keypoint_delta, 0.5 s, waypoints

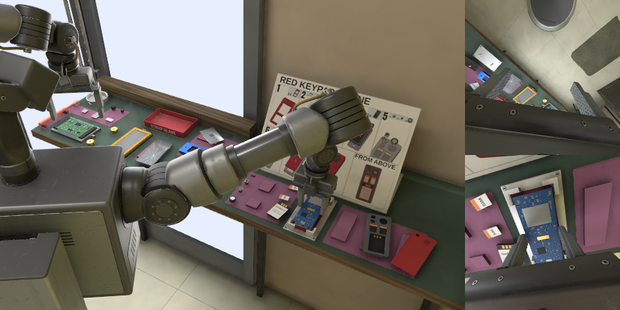R 216 904 922, 0 100 0, 86 0 -50, 57. L -409 611 970, 0 100 0, -100 0 -6, 110. Base. Camera 941, -1 61 79, 100 1 0

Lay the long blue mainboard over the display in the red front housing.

R500506499504501498496501503 L499500500 B500500500
